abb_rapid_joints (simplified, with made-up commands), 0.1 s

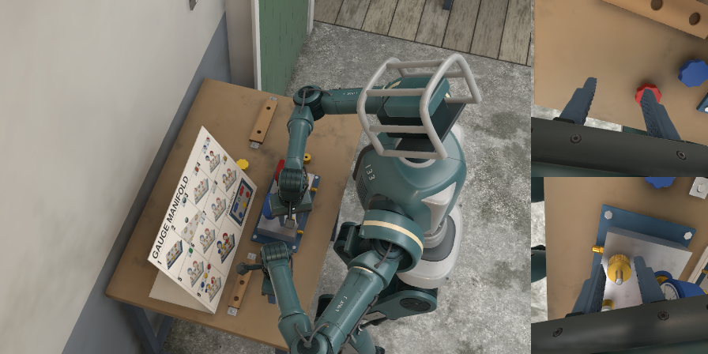R joints 70 2 -83 104 -109 100 162, 313 77 74, 0 1 -100, 89 45 0, 36. L joints 106 77 -124 137 -102 75 -114, 295 285 62, 0 0 -100, 8 -100 0, 56. Torso joints 386. Base. Camera 80 984 1784, 17 -51 -85, -95 -30 -1
T_ROB_R: MoveAbsJ [69.6,2.0,-83.4,104.0,-108.6,99.8,162.2], v10, fine, tool0;
T_ROB_R: g_MoveTo 36.0;
T_ROB_L: MoveAbsJ [105.6,76.7,-124.2,137.1,-101.9,74.5,-114.5], v10, fine, tool0;
T_ROB_L: g_MoveTo 55.5;
Set_torso [386.0];
Set_base [0.0,0.0,0.0];

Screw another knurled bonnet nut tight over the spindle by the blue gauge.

T_ROB_R: MoveAbsJ [71.7,2.1,-85.2,103.8,-106.6,97.8,140.8], v100, fine, tool0;
Set_base [-0.1,0.1,0.0];
